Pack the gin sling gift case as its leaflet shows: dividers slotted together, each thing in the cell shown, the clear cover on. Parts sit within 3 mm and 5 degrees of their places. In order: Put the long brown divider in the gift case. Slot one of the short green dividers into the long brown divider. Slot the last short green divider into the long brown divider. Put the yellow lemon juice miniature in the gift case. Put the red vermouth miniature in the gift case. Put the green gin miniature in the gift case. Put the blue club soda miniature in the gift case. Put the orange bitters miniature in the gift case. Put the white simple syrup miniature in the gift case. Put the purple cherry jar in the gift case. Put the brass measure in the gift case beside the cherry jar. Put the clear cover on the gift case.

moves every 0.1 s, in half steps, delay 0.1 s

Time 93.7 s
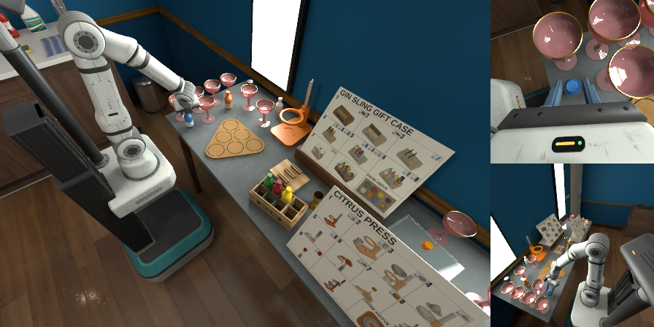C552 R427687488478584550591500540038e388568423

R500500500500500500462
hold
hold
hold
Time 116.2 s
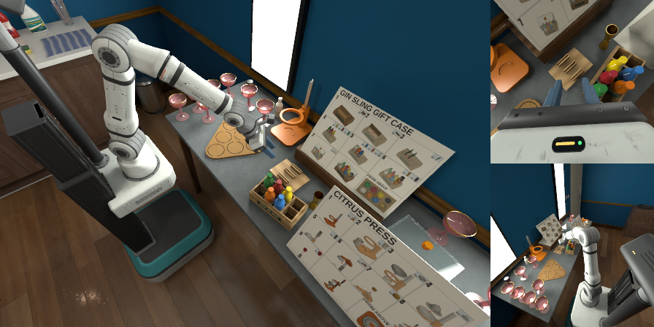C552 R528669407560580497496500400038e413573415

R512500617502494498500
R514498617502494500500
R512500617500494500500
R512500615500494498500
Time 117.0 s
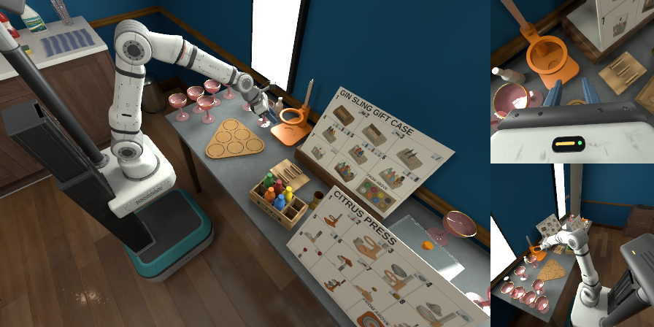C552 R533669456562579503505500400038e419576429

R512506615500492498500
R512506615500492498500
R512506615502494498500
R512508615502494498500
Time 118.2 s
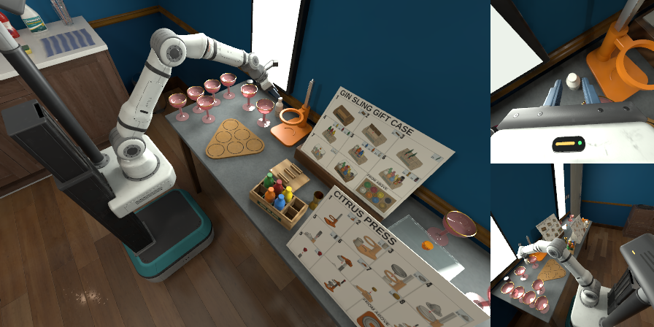C552 R542677508562578509515500401038e435592455

R500498500
R506506500
R516520503
R522532503
R524536503
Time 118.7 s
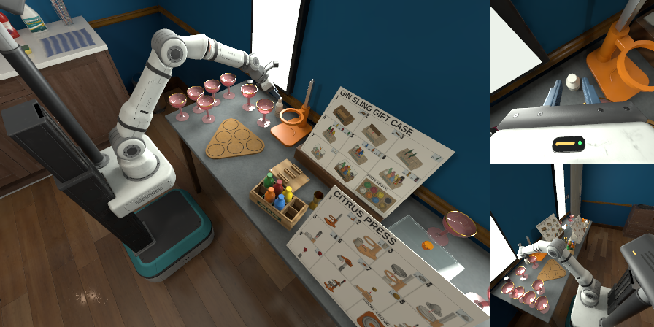C552 R543679509562578509515500401038e437593455

R522534501
R520528501
R512520501
R506508500
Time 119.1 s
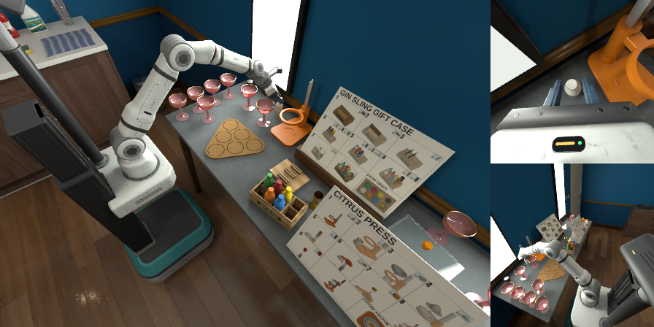C552 R548686509562578509515500401038e441598457

hold
hold
R500498500500500500462
hold
hold
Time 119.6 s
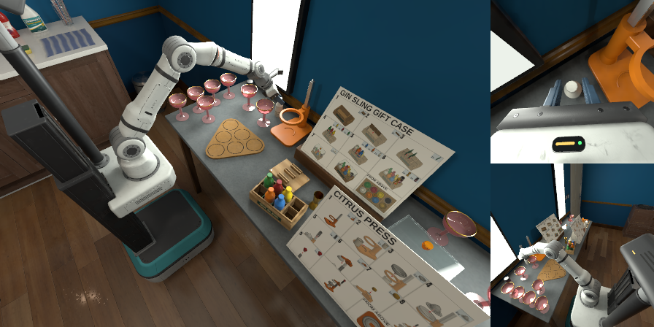C552 R549687509562578510515500401038e442599458

hold
hold
hold
hold
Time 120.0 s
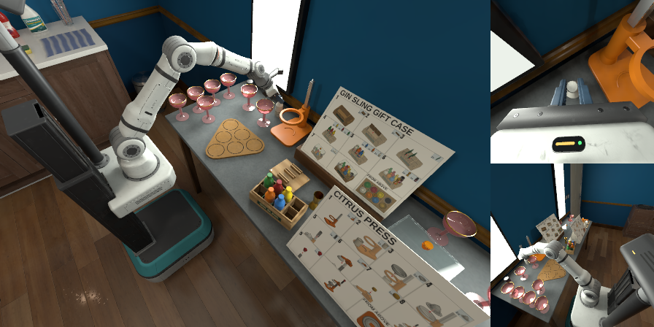C552 R549687509562578509515500401020e442599458

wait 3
R502476500
R506450498
R512422493502502500500
R519406487502504500500
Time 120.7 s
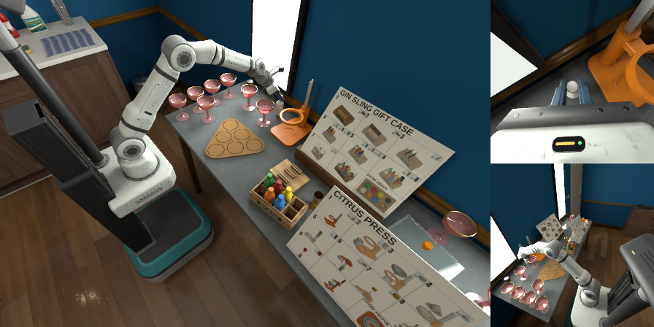C552 R549682509562578509515500401020e441598457

R515396477500506500500
R506396468500506500500
R492400456500508500500
R481408441500510498500
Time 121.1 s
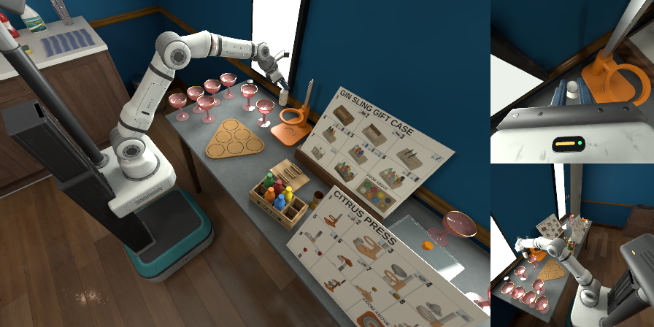C552 R552662505562578508512500401020e438593453

R470422428500512498500
R462436420500514500500
R459450412500516500500
R455462405498516500500
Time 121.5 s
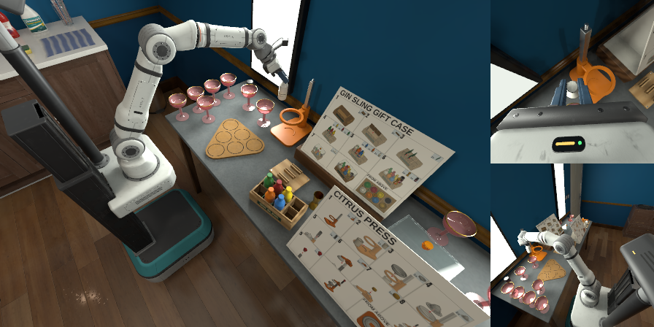C552 R546645491564577503504501400020e428584444

R453472401498516500500
R454480397500518502500
R454490397500520502500
R456494395500520502500
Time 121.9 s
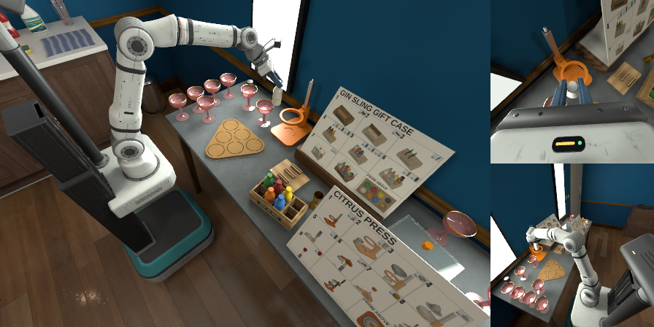C552 R537639470563577495492500400020e416576434

R458500396500520500500
R458504396500520502500
R458508396498518502500
R460510396498518502500
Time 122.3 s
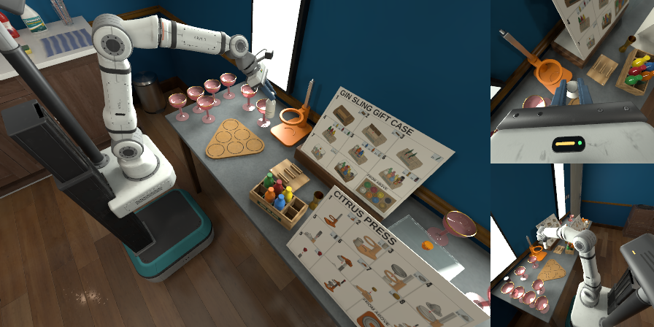C552 R528638448562578486478501403020e405571426

R462512394500520502500
R464514394500520502500
R466516396500520500500
R468518396500518500500
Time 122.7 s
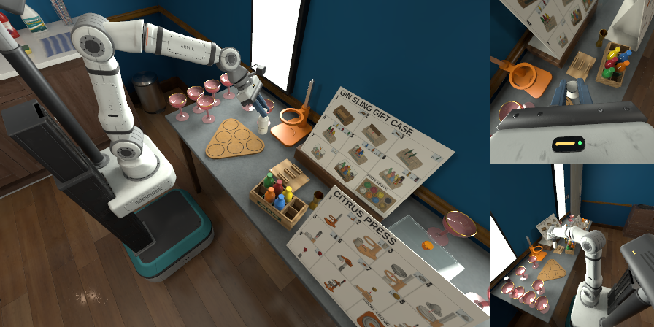C552 R519641426558578478465500406020e397569421

R470522394500518500500
R474524394498518500500
R482528395498516500500
R490534397498514500500
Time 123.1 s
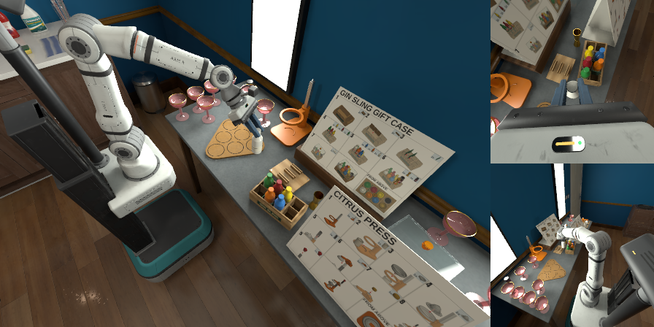C552 R513646403555578471453500412020e392569418

R503546402498512500500
R519556413498510498500
R530568434498508498500
R530574456
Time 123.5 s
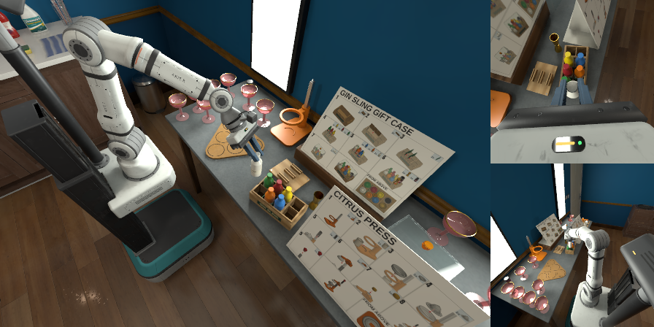C552 R513655383553578466445500416020e399569416

R519564479500502500500
R508546494
R502524502
hold
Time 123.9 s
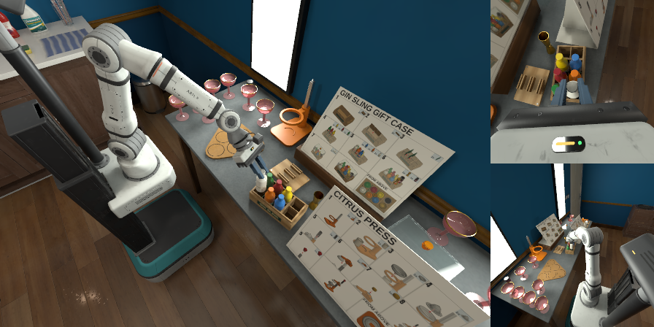C552 R517668376552577464443500418020e409572413

R500500502
hold
hold
R502502500
R502506500
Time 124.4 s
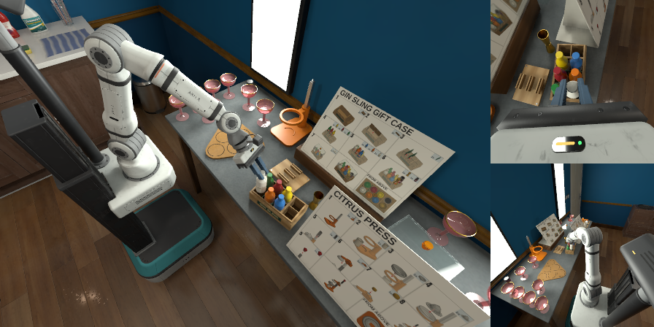C552 R517669377552577464443500418020e410572412

R502510500
R500510500
R500510500
R498510500
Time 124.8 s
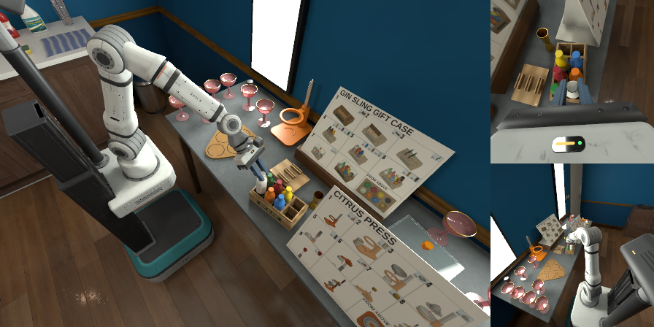C552 R518672377552577464443500418020e411573412

R500510500
R500508500
R500510500
R498510500
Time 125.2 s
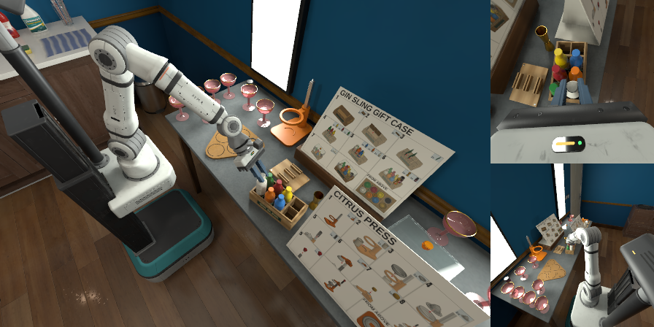C552 R518674377552577464443500418020e412573412

R500510500
R500510500
R500512500
R498510500
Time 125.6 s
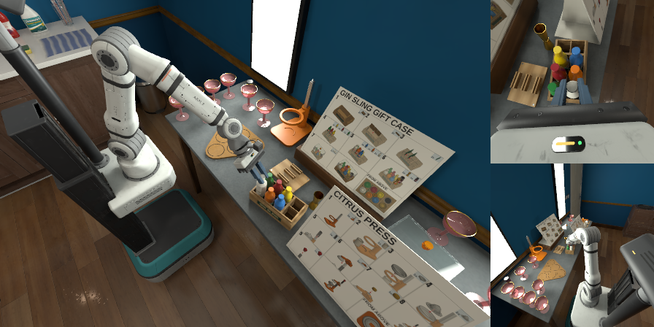C552 R518676377552577464444500417020e414574412

R498510500
R500510500
R502510500
R500510500
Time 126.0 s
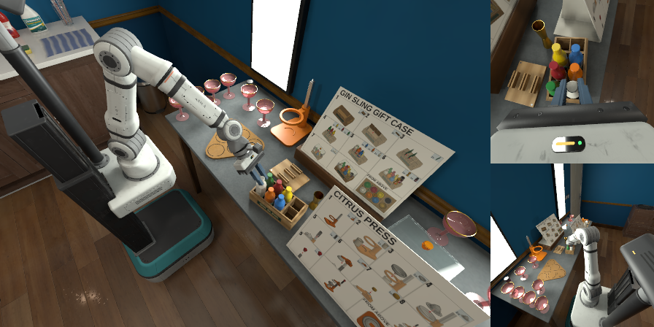C552 R518679377552577464443500417020e415574411

R500510500
R500510500
R500510500
R498510500
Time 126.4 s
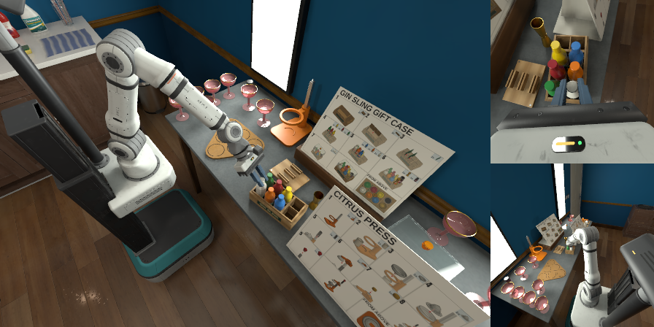C552 R518681377552578464444500417020e417575411

R498510500
R500510500
R500510500
R500510500
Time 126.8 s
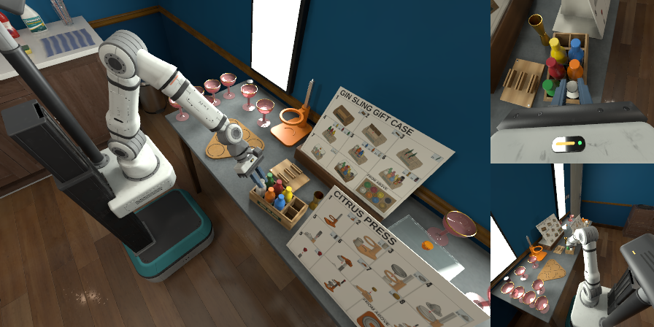C552 R518683377552577464444500417020e418575411

R500508500
R500504500
hold
hold
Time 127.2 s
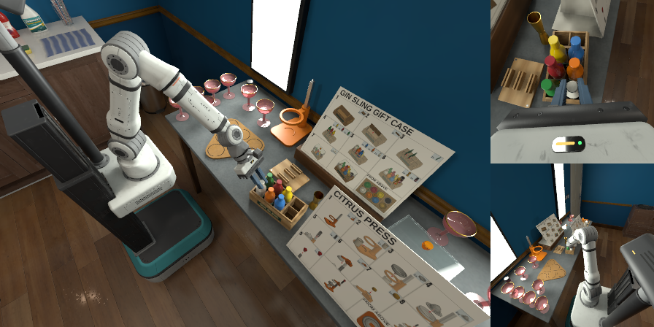C552 R518685377552578464444500417020e419576411

R500500500500502500515
R500500500500502500508
hold
hold
hold
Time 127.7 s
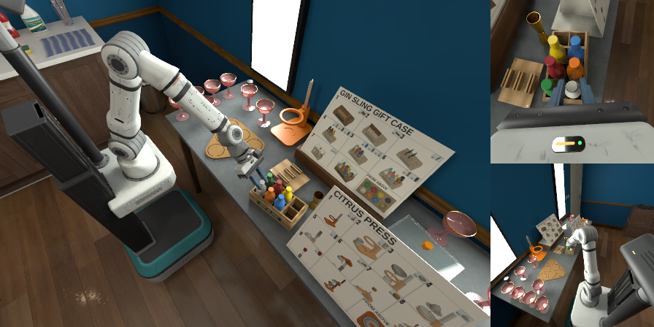C552 R518685377552578464443500418028e420576411

hold
R496488502
R492466504
R491440512500496500500
R493420522500494502500
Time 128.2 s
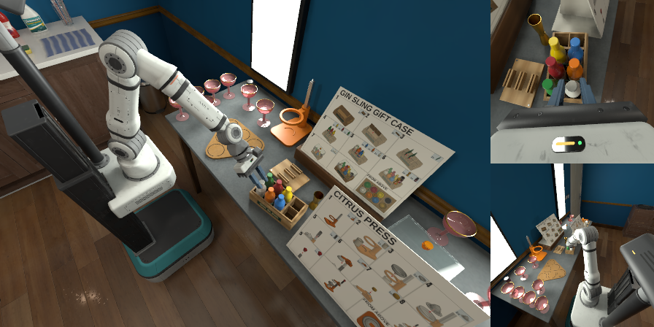C552 R517682377552578464443500418028e417575411

R493430548500490502500
R491464584500484504500
R492492608500480504526
R494500614500480504500
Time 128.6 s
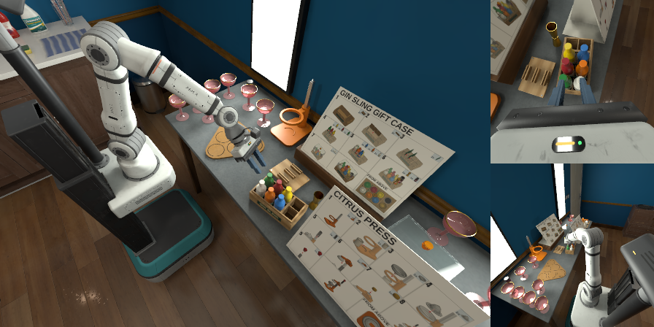C552 R515669387553578468449499414028e407571415

R492500614502480504500
R492502616502480504500
R492502614502480502500
R492502614502480502500
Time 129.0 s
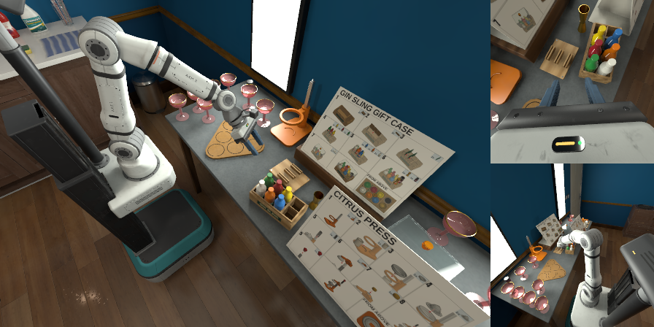C552 R514669411555580475462498407053e403570420

R492502614502478504500
R492502616500478504500
R492500616500480504500
R492500616502480504500
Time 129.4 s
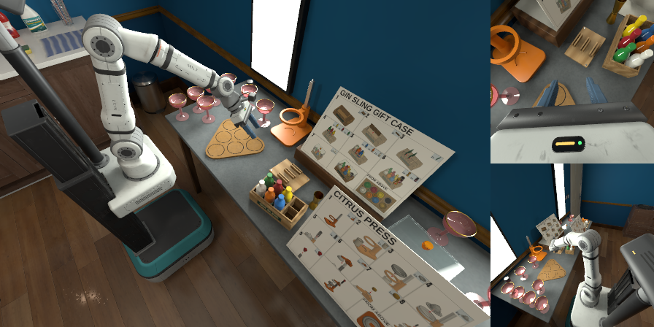C552 R512669436556581484476497403054e403570424

R492502614502480504500
R492502614502478502500
R490502614502478504500
R492500614502480504500
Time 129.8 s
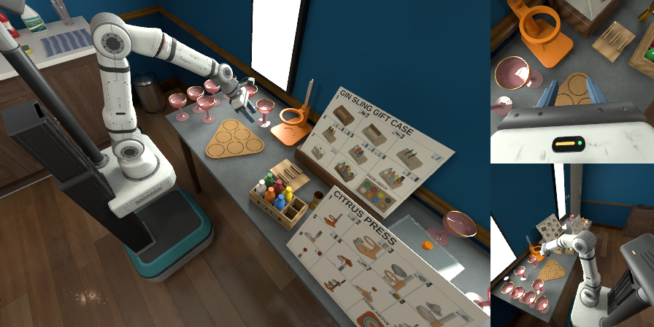C552 R510669460556582492491497400054e405572430

R492500616502480504500
R492502616502480504500
R490500614500478502500
R490500614500478502500
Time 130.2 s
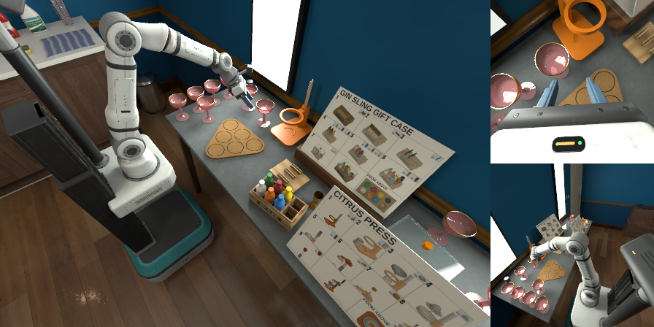C552 R508669484554584501505497400054e409574437

R490500614502480504500
R492500616502480504500
R492500616502480504500
R490500614502480504500
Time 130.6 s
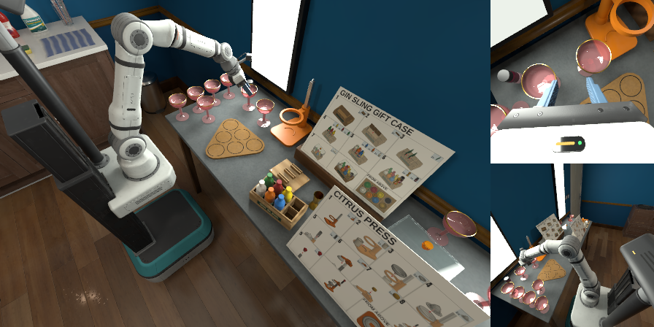C552 R506669508552585508520497402054e414578447

R490500614502480504500
R490500614502478502500
R488500614502478502500
R488500614502480504500
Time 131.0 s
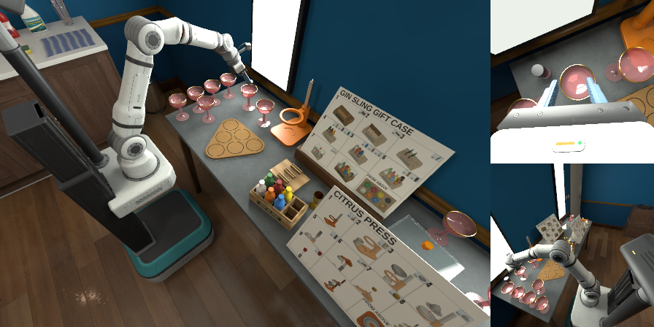C552 R504670533547587516534499406054e418584459

R493516598502482504500
R496546570502486502500
R502558540500490500500
R509552521
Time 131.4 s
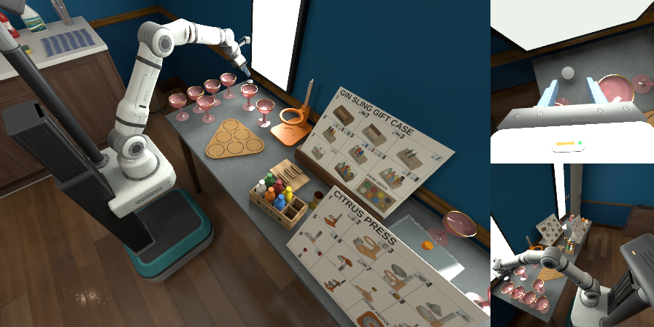C552 R502674553543588522546500411054e422593470

R510534509
R506514500502500500500
R500502498
hold
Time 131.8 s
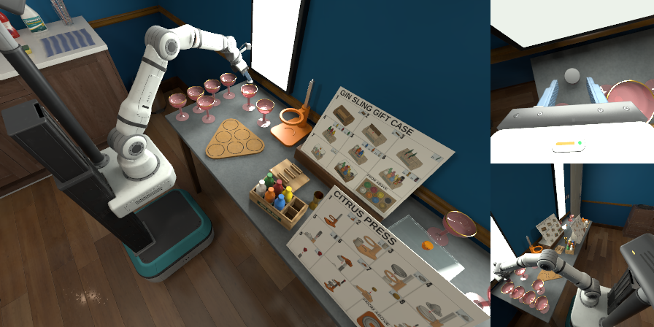C552 R504682556543588523548500412054e425597473

hold
R506516502
R510532505
R514542507
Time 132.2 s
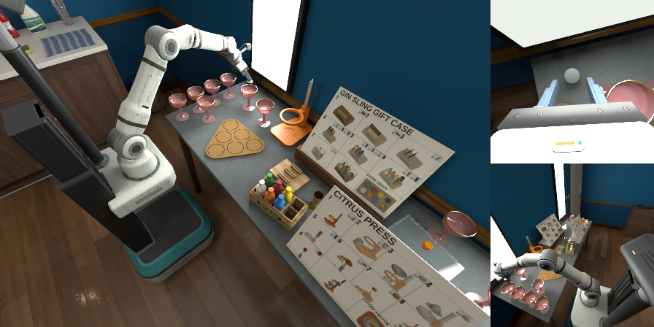C552 R504683556543587523548500412054e425597473

R514538507
R514534507
R512526507
R508514504
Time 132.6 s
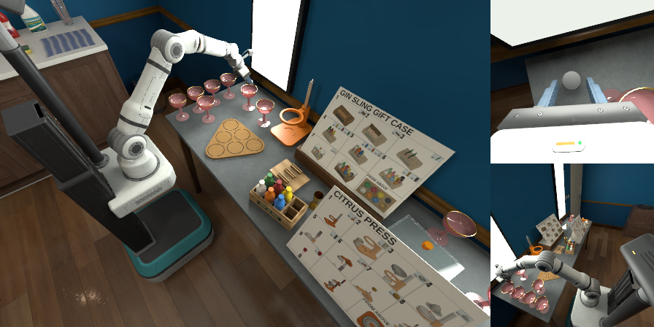C552 R507691557542588523548500412054e429602476

R502504500
hold
R498500498500500500460
R500498500500500500460
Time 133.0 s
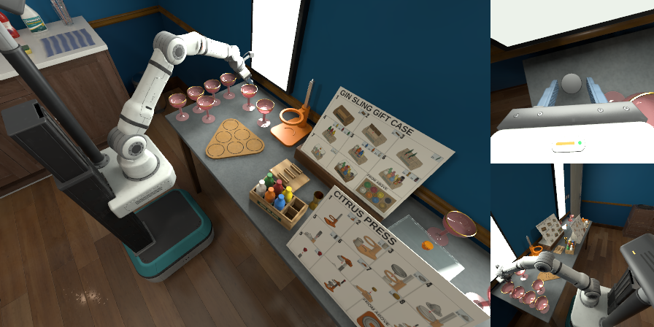C552 R508693558542587523548500412054e430603477

R500498500500500500460
R500500500500500500460
R500500500500500500460
R500500500500500500490
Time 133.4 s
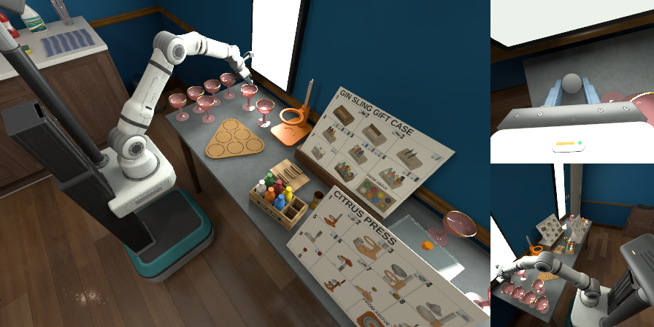C552 R508693558542587524548500412037e429603477

R500500500500500500490
R500500500500500500490
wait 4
R500476498
R500448498500502500500
R500414500
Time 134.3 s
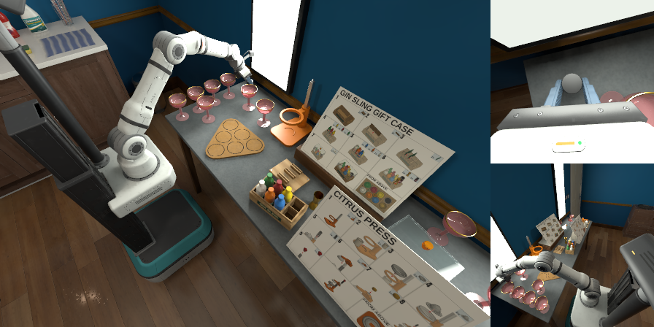C552 R508690558542588523548500412037e429602477

R498396500500504500500
R500388494500506500500
R503388486500508500500
R510400462500510500500
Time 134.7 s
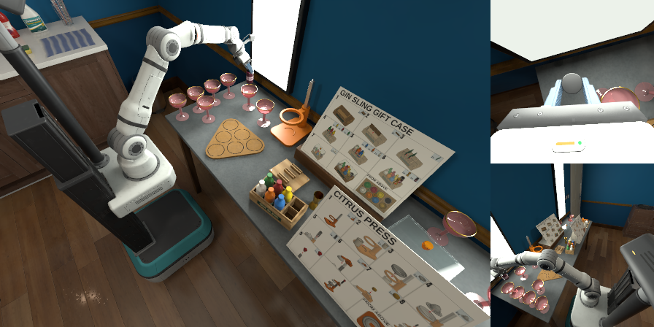C552 R508669557543588522545500411037e426597473

R516418435500512500500
R521446409500514500500
R522472395500516500500
R524492389500518500500
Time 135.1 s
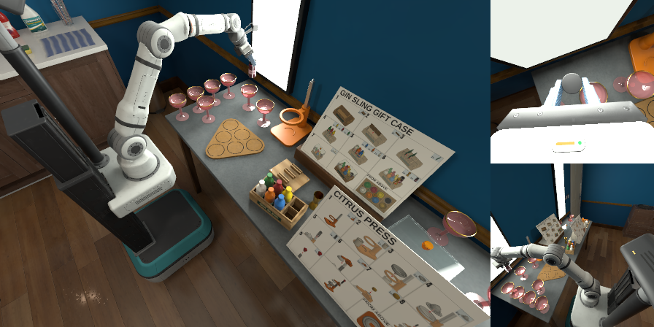C552 R511654542545588518536500407037e423590465

R524498387500518500500
R524498387498518500500
R524498387498518500500
R524500387500516500500
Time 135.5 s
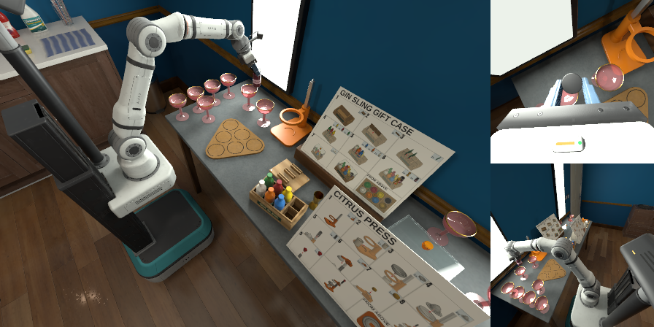C552 R516654518547588512524500403037e420582453

R524500387500516500500
R524498387500518500500
R524498387498518500500
R524498387498518500500
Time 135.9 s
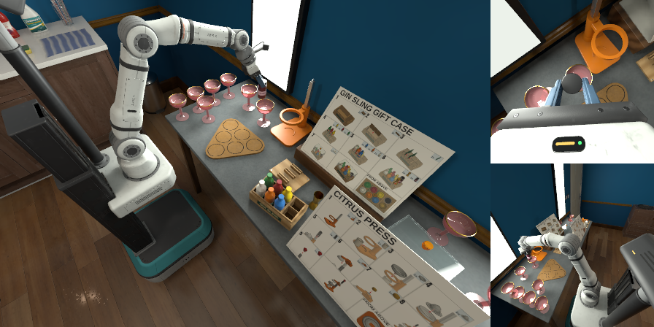C552 R522654494548588506512501401037e418578443

R524498389500516500500
R524500389500516500500
R524498387498518500500
R524498387498518498500
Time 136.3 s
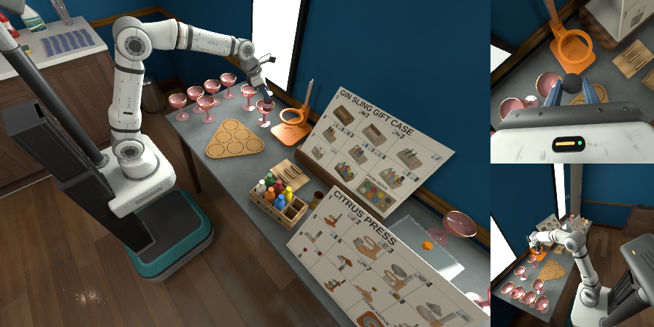C552 R527654470548588500500500400037e417576435

R524498389500516498500
R524500389500516500500
R524498387500518500500
R524498387498518500500
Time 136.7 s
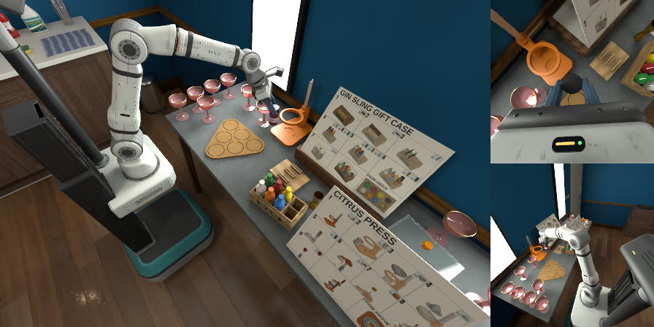C552 R532654447548588495488500401037e417575428

R524498387498518500500
R524498389500516500500
R524500389500516500500
R524498387500518500500
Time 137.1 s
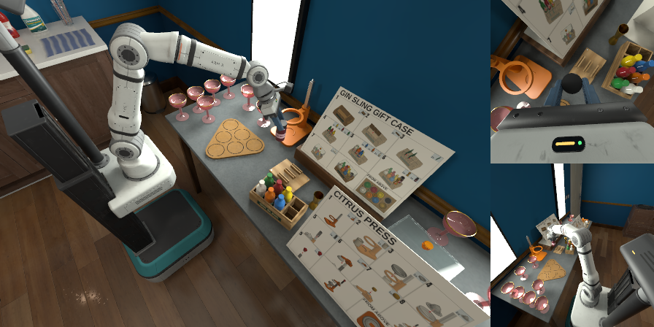C552 R537654423547588489476501403037e420576422

R524498387498518500500
R524498389498516500500
R524500389498516500500
R524498389500518498500
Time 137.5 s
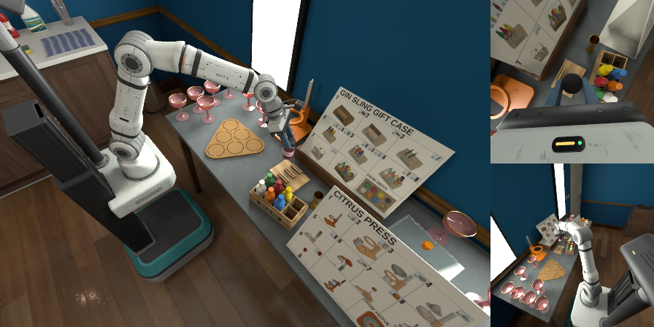C552 R542653399545588483464500407037e425578416

R524498387500518498500
R524498387500516500500
R524504391498516500500
R519524403498516500500
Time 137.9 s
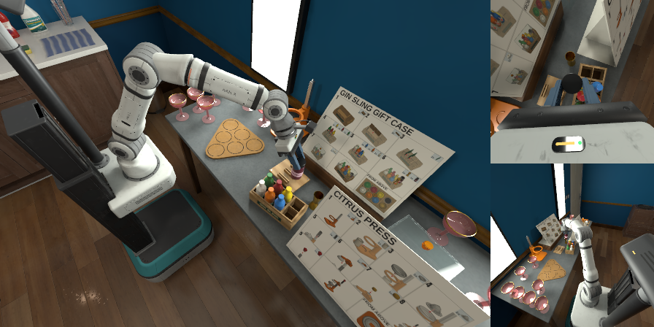C552 R547654375542588478453500412037e432582408

R516548419498516498500
R511576451500510498500
R503588482500506500500
R498574500
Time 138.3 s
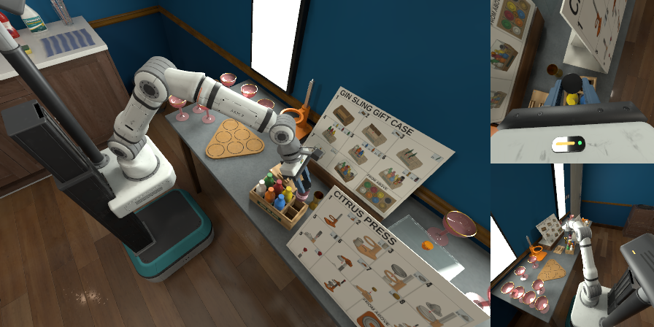C552 R550666361541588474445500416037e439588401

R500550504
R498526502
hold
hold
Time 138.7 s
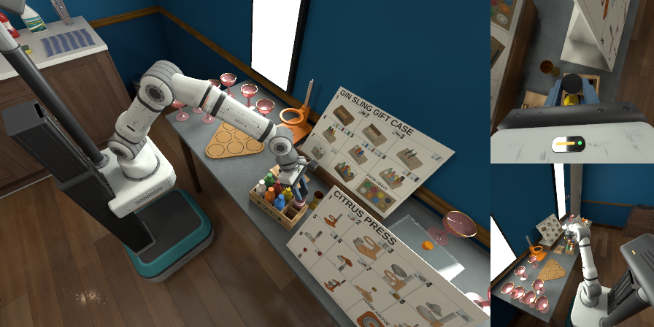C552 R550676361540588473444500417037e442591400

R500498500
hold
R500502500
R500506502
R500510502
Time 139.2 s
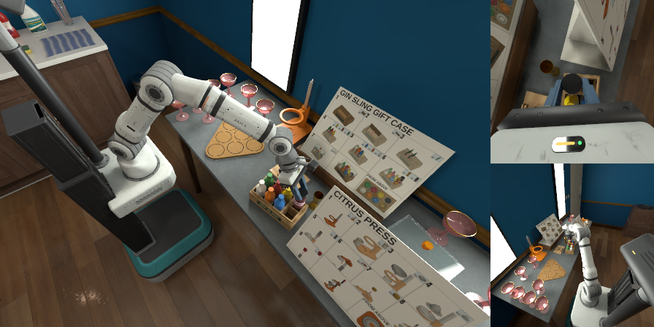C552 R550676361540588473444500417037e442591400

R500510500
R498510500
R498510500
R500510500
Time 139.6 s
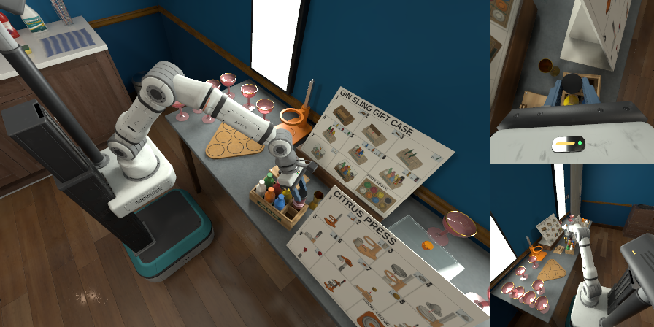C552 R550678361540588473444500417037e443591400

R500508500
R500510500
R500510500
R500510500
